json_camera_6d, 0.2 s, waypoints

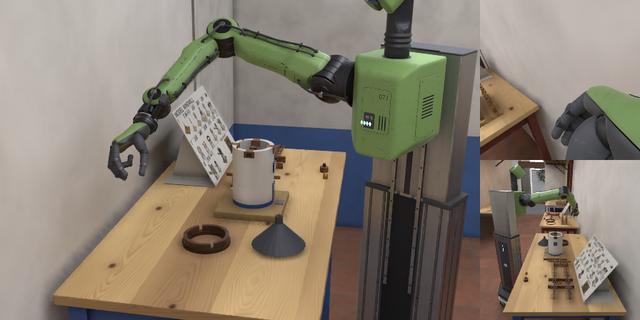R -264 30 1565, 25 89 -37, -93 13 -34, 27, tips 15 26 124, 23 68 125, 6 68 125, -10 40 66. Base. Camera 1643, 0 -94 -34
{"arm": {"position": [-0.264, 0.030, 1.565], "rotation": [0.260, -0.429, -0.865, -0.931, 0.125, -0.342], "gripper": 0.027, "thumb": [0.015, 0.026, 0.124], "index": [0.023, 0.068, 0.125], "middle": [0.006, 0.068, 0.125], "ring": [-0.010, 0.040, 0.066]}, "base": [0.000, 0.000, 0.000]}

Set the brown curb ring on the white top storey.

{"arm": {"position": [-0.263, 0.049, 1.572], "rotation": [0.260, -0.430, -0.864, -0.931, 0.125, -0.343], "gripper": 0.027, "thumb": [0.015, 0.026, 0.124], "index": [0.023, 0.068, 0.125], "middle": [0.006, 0.068, 0.125], "ring": [-0.010, 0.040, 0.066]}, "base": [0.000, 0.000, 0.000]}
